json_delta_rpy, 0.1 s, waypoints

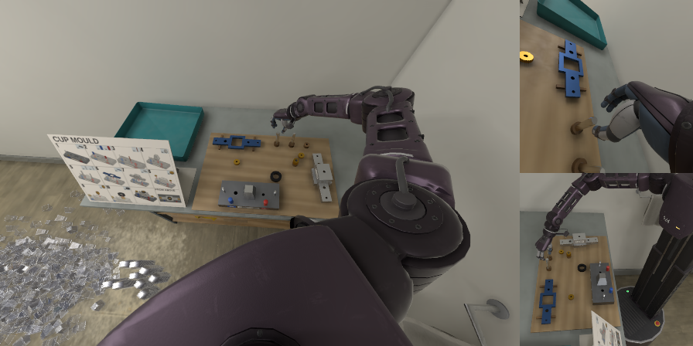R 547 -361 130, 0 0 -100, 95 31 0, 34, tips 13 16 104, 20 63 105, 5 63 105, -8 34 56, -18 33 50. Base. Head -28 62. Camera 108 -34 722, 41 -22 -88, -47 -88 0

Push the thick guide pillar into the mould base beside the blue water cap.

{"arm": {"position": {"x": 0.7, "y": 0.4, "z": -17.3}, "grip": 0.33, "thumb": {"thumb_x": 0.0, "thumb_y": 4.0, "thumb_z": -0.5}, "index": {"index_x": 0.0, "index_y": -2.0, "index_z": -0.5}, "middle": {"middle_x": 0.0, "middle_y": -0.7, "middle_z": 0.4}, "ring": {"ring_x": 0.0, "ring_y": 0.1, "ring_z": 0.3}, "little": {"little_x": 0.1, "little_y": 0.0, "little_z": -0.6}}, "base": {"forward": 0.0, "left": 0.5, "turn_left": 0.0}, "head": {"pan": 0.8, "tilt": 0.0}}
